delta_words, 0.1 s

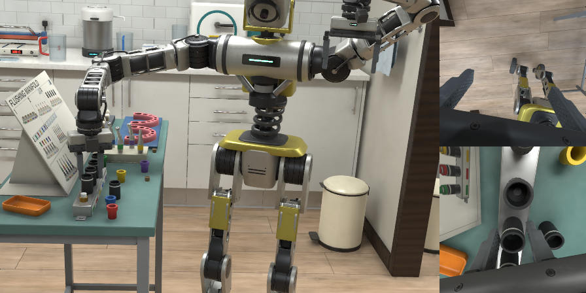R -325 563 1463, 0 100 0, 93 0 37, 40. L 341 236 1457, 0 100 0, -96 0 27, 110. Base. Camera 626, 1 30 95, 100 -5 0

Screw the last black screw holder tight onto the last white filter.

R up 18 tipaway 0 B500500500
